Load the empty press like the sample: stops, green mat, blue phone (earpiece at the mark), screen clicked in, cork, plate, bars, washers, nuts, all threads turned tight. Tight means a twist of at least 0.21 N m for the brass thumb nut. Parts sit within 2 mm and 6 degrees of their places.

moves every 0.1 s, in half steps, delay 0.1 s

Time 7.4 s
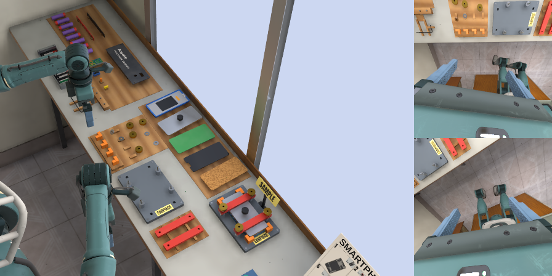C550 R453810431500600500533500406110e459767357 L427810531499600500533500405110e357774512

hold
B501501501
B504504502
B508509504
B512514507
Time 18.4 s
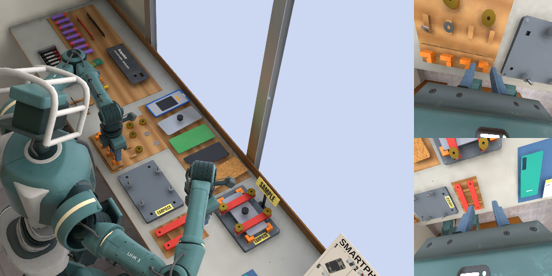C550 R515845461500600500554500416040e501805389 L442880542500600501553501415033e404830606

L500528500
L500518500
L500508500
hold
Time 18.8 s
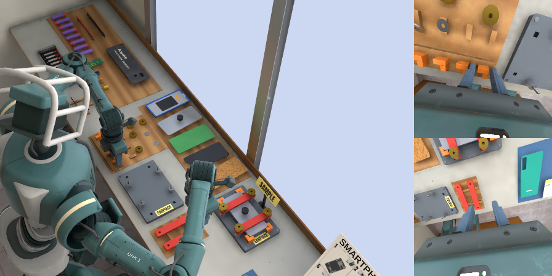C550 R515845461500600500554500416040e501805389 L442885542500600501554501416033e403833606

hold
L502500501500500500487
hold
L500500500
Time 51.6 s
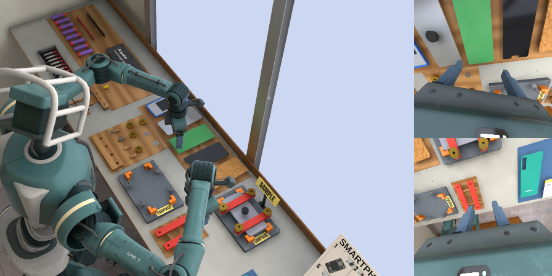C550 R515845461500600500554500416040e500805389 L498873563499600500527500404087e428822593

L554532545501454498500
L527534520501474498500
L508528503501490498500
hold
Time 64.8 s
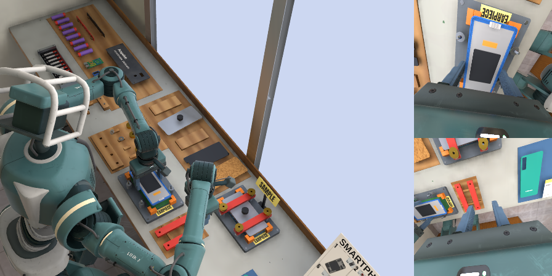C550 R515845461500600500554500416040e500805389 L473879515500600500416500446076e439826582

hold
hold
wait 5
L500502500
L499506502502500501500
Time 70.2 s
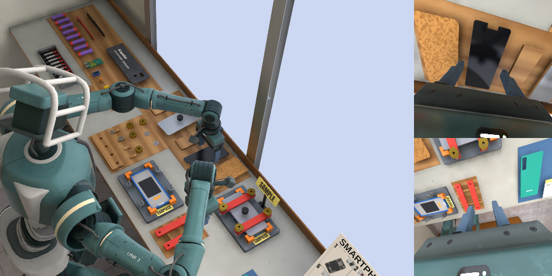C550 R515845461500600500554500416040e500805389 L524885553500600500445500583083e450825563

L500520500
L500508500
L500502500
L500500500500500500486
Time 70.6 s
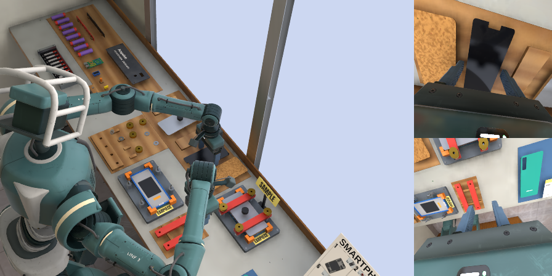C550 R515845461500600500554500416040e500805389 L524888553500600500445500584083e450828563

hold
hold
hold
L500500500500500500497
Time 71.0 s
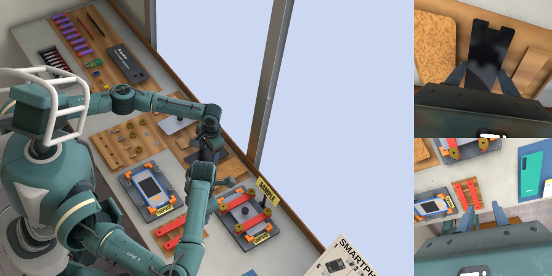C550 R515845461500600500554500416040e500805389 L524888553500600500445500584070e450828563

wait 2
L500486500500498500500
L499470497500492500500e499478504
L491446492500474500500e492468519
L476432482500456500500e486462536
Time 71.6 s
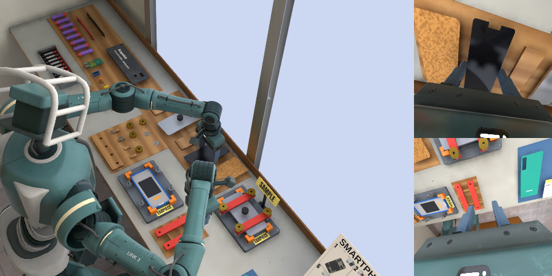C550 R515845461500600500554500416040e500804389 L524883552500600500441500580070e450825563

L451446466500442500500e474474555
L428472449500436500500
L416488438500432500500
L409496434499428502500
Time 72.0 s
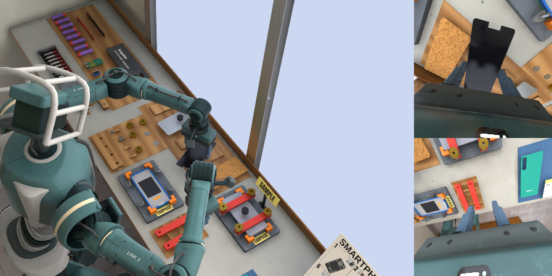C550 R515845461500600500554500416040e500804389 L512874543501600501412500547070e445820574

L407500430499426502500e478506531
L406502429499426502500e483500522
L407502430499426502500
L409504431499426502500
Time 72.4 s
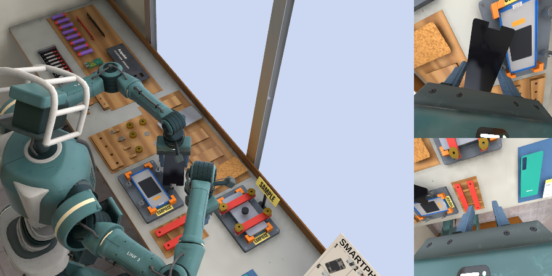C550 R515846461500600500554500416040e500804389 L492873528501600501400501493070e440821581

L419514438499434502500
L433526449499444502500
L459532468499462502500
L484532487499484502500
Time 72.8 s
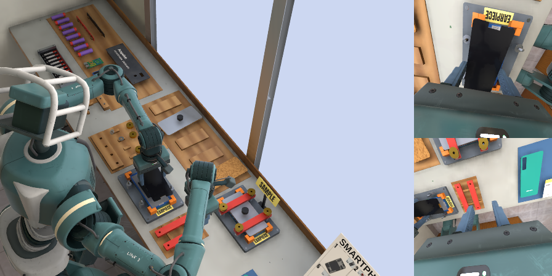C550 R515845461500600500554500416040e500804389 L475877516500600501414501449070e439824582

L499522497499496502500
hold
hold
hold
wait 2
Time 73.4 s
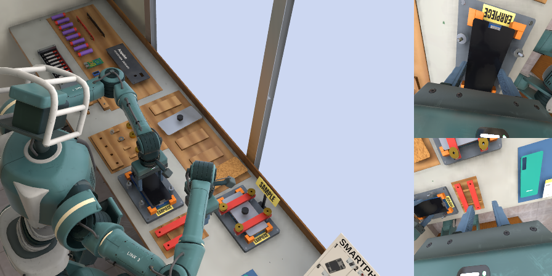C550 R515845461500600500554500416040e500804389 L475881515499600501416500445070e440827581

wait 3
L497500501
L493500500498500499500
L493502500
L496502499
L500504500
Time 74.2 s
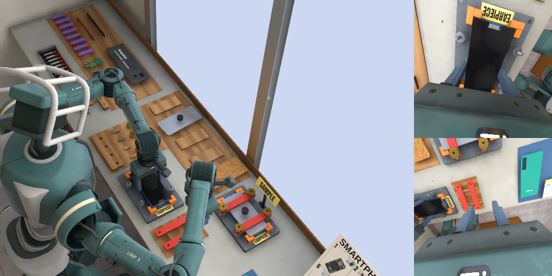C550 R515845461500600500554500416040e500804389 L473881515500600500416500445070e439827582

L500506500
L500508500
L500508500
L500508500
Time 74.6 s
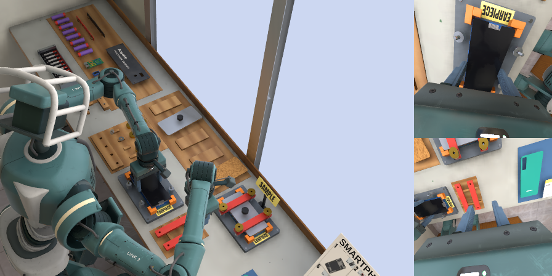C550 R515845461500600500554500416040e500804389 L473882515500600500416500445070e439828582

L500508500
L500508500
L500508500
L500508500
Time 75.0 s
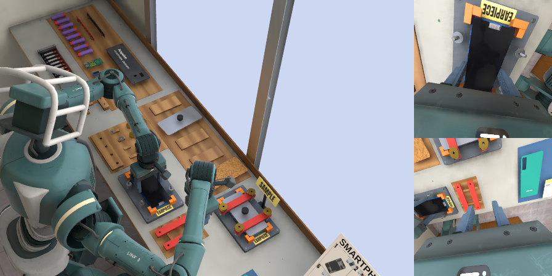C550 R515845461500600500554500416040e500804389 L473884515500600500416500445070e439829582

hold
hold
L500500500
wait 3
L500500500500500500509
hold
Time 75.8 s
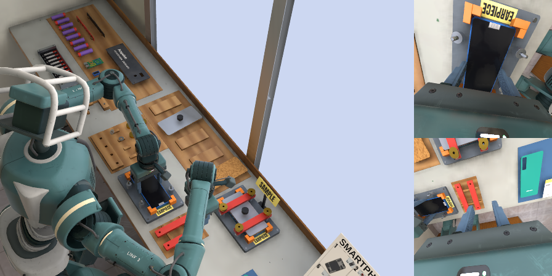C550 R515845461500600500554500416040e500804389 L473885515500600500416500445070e439829582

hold
hold
L500498500
L500492500
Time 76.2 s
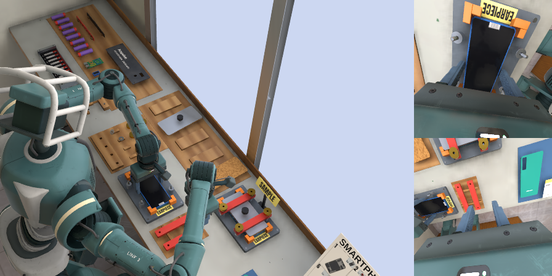C550 R515845461500600500554500416040e500804389 L473885515500600500416500445079e439829582

L501488498500500500465
L504492493
L507498490
L504500493
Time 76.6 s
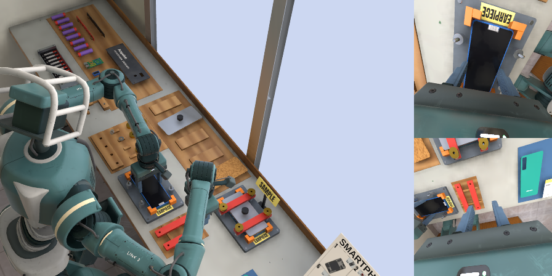C550 R515845461500600500554500416040e500804389 L474883514500600500416500445062e439828581

L501502498
L500506500
L500510500
L500512500
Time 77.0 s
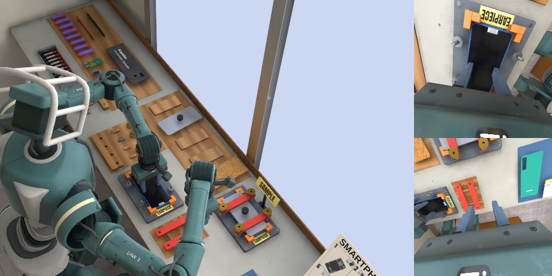C550 R515845461500600500554500416040e500804389 L474884514500600500416500445044e440829580

L500512500
L500516500
L500520500
hold
hold
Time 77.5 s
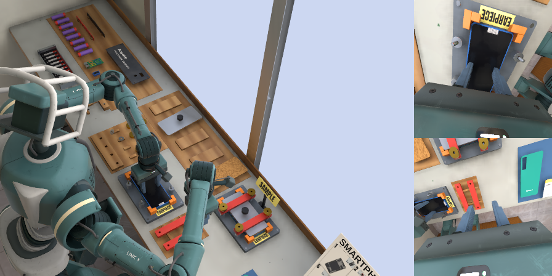C550 R515845461500600500554500416040e500804389 L474884514500600500416500445044e440829580

hold
L500522500
L499526502
L499528502
L499530502
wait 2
L499536502
L499538502
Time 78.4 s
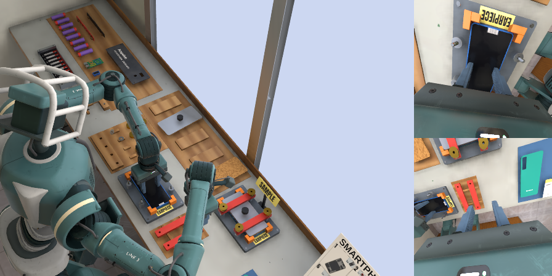C550 R515845461501600500554500416040e500804389 L475884513501600500416500445044e440829580

L499540502
hold
hold
L499536502
L499522502
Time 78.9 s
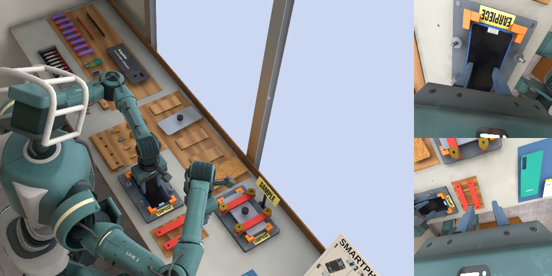C550 R515845461501600500554500416040e500804389 L474885513501600500416501445044e440830580

R505502503499500502540 L499504502499498502500
R506504516499500502540 L497466505500490500500
R510510533500498500540 L492426512500478500496
R517520559 L479412536500462500500
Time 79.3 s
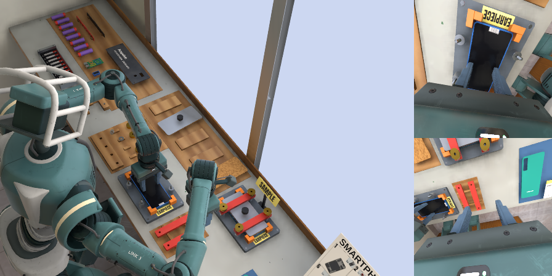C550 R516846463500600500554500416060e501804391 L474879514500600500419500441043e440828581

R525530586 L463424564500450500500
R530538603 L452444588500446500500e431466572
R532540612500498500500 L445462598500446500500
R534540613e534488608 L443472602499446502500
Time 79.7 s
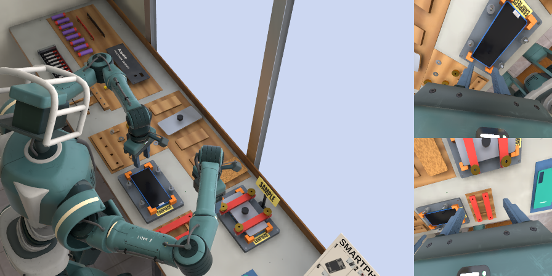C550 R522853482499600499555500416087e510800406 L465864530501600500447500415040e430820591

R534540613503498499500 L443474602499446502500
R532540612 L443474602500446500500
R532540612501498498500 L443474602500446500500
R532540612 L442474600499446502500
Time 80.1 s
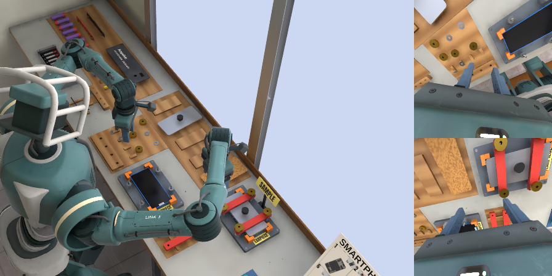C550 R529862507499600499556500417087e516800431 L453858552501600500486500401040e407817606

R532544609503498499500 L442474600501446503500
R528556592503498499500 L444472600502446501500
R522566572 L444472600500448500500
R511558541501498498500 L449476593500452500500e403494494
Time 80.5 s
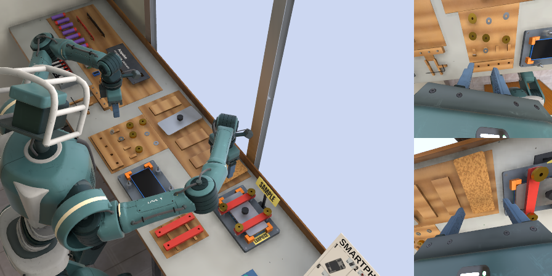C550 R535873529499600499557500418087e515807456 L440852574501600500527499404040e380816611

R506542513 L455480580502456501500e423490490
R504522501 L467484557502468501500e453496491
L480490535500484500500
L491496518500494500500
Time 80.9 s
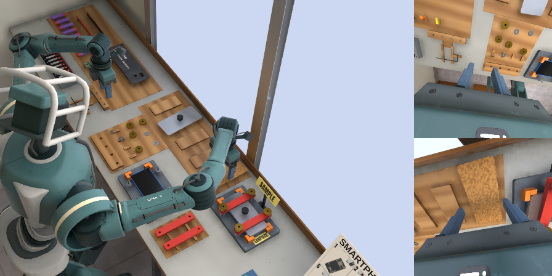C550 R537881532500600500558500419087e514813463 L431847590501600500553499415040e363815609

hold
hold
R500500500
hold
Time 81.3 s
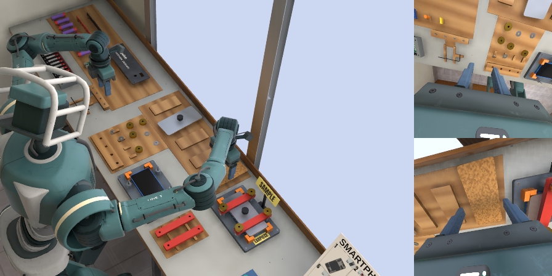C550 R537881532500600500558500418087e514812462 L430847591501600500554499416040e361816609

hold
R502514497
R504528493
R503536495
R501532498
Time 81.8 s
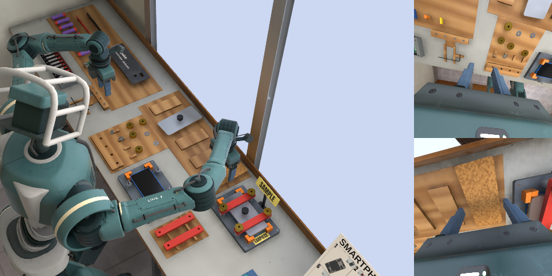C550 R537883531500600500558500418087e515814462 L430847591501600500554500416040e361816609

R499520502
R499510502
hold
hold
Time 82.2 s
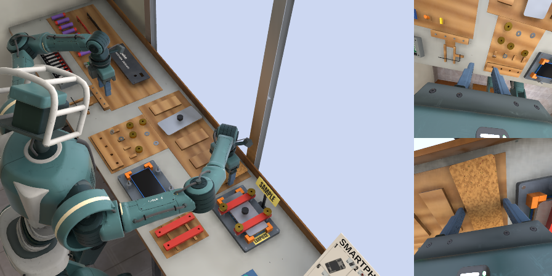C550 R537888531500600500558500419087e514816462 L430847591501600500554500416040e361816609

R500500500500500500487
hold
hold
hold
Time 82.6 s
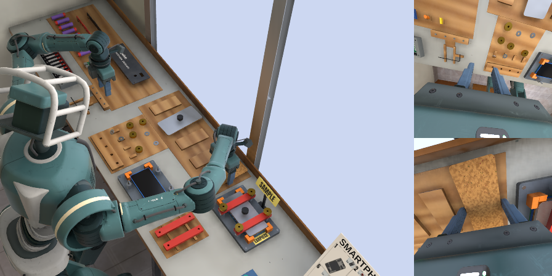C550 R537888531500600500558500419076e514816462 L430847591501600500554500416040e361816609

R500500500500500500497
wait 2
R500484500500502500500
R497468498500508500500e501476496
R484446495500526500500e502462487
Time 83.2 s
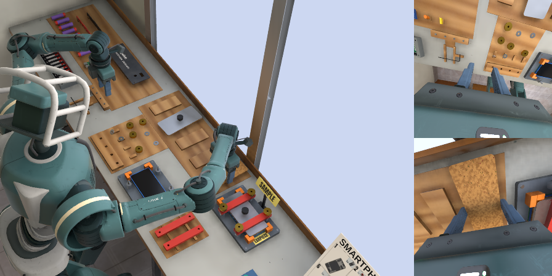C550 R537886531500600500557500418075e515816462 L431847591500600500554500416040e361816609

R465432491500548500500e502454475
R433448482500564500500e503452466
R402474474500570500500 L500500500
R390492471500574500500
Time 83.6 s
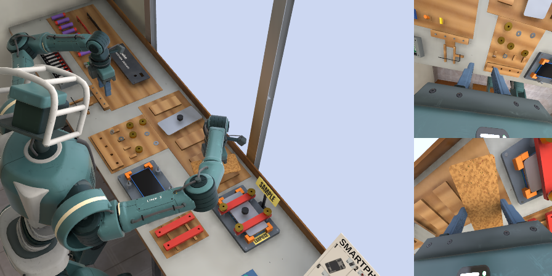C550 R526875528500600500521500402075e515806457 L430847591500600500554500416040e361816609

R387498469500576500500
R385502471500576500500
R385502471500576500500
R385502471500576500500e488466507
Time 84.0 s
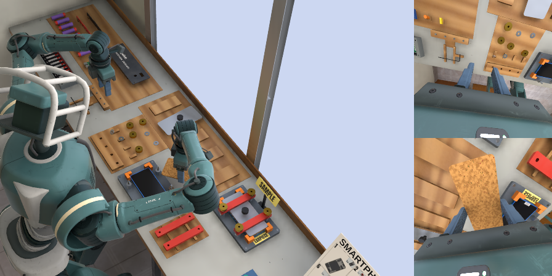C550 R500874521501600500465500406075e515800451 L431847591500600500554500416040e361816609

R389504473502574501500e485468519
R401516476502566501500e488480526
R420528479502556501500e489492531
R454534489500536500500
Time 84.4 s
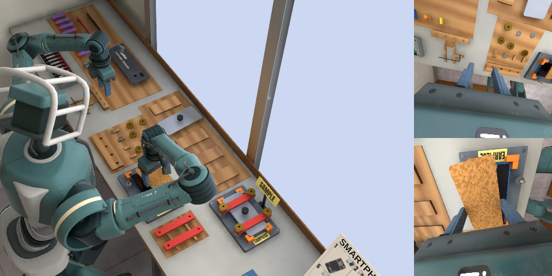C550 R477876515501600500423501436075e512793455 L430847591501600500554500416040e361815609

R485532497499514502500
R498520499
hold
hold
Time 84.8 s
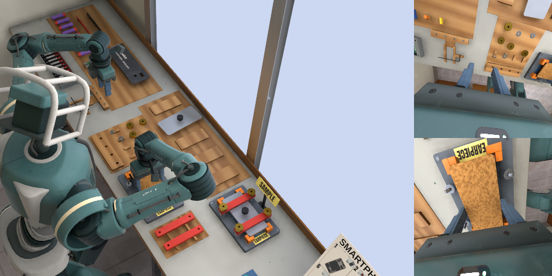C550 R474882514500600500416500445075e512795459 L431847591500600500554500416040e361815609

hold
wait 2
R502500501500502500500
hold
R500500500
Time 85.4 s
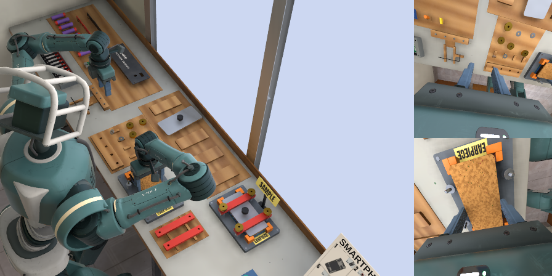C550 R474881514500600500416500446075e512795459 L430847591501600500554500416040e361815609

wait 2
R498500499
R497502498502498501500
R497502498
R498502499
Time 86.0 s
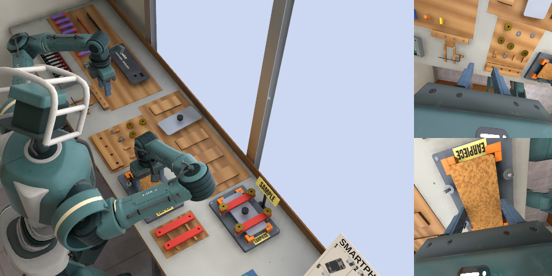C550 R473882514499600500416500445075e512795458 L430847591501600500554500416040e361815609

R498504499
R500506500499500502500
R500508500
R500508500
